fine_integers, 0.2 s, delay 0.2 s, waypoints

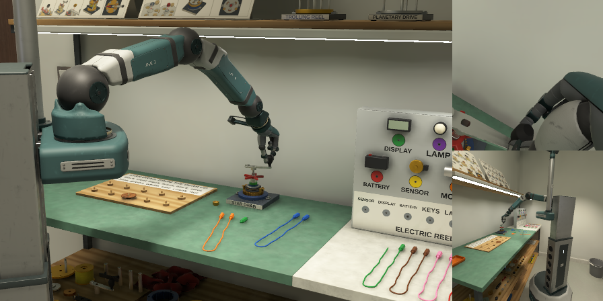R 670 450 984, 5 6 -100, 83 55 7, 7, tips 15 32 124, 15 65 125, 7 44 63. Base. Camera 19 -1325 1462, 26 94 -23, 96 -27 0
67034,45040,98380,14795,27537,1206,732,1534,3228,12388,1536,6470,12486,672,4450,6309,0,0,0

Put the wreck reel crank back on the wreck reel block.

67012,45050,97570,14782,27566,1225,0,1654,4489,11966,1712,5218,12137,672,4452,6300,2,0,-9
